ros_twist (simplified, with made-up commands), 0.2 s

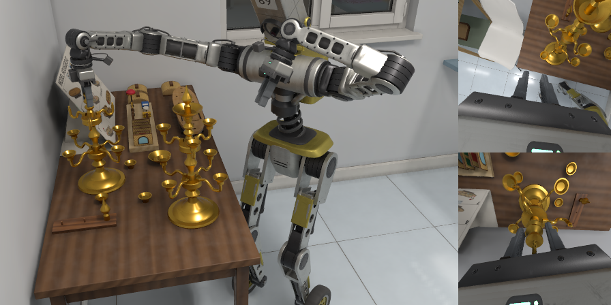R 481 -501 1110, 0 0 -100, 44 90 0, 42. L 337 97 1208, 44 -19 -88, -63 -77 -15, 24. Base. Camera 1382 758 1743, -70 -52 -50, -59 81 -1

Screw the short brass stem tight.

right_twist: {linear: {x: 0.000, y: 0.000, z: 0.000}, angular: {x: 0.00, y: 0.00, z: -0.99}}
right_gripper: {position: 0.027}
left_twist: {linear: {x: 0.000, y: 0.000, z: 0.000}, angular: {x: 0.00, y: 0.00, z: 0.00}}
left_gripper: {position: 0.024}
cmd_vel: {linear: {x: 0.000, y: 0.000}, angular: {z: 0.00}}
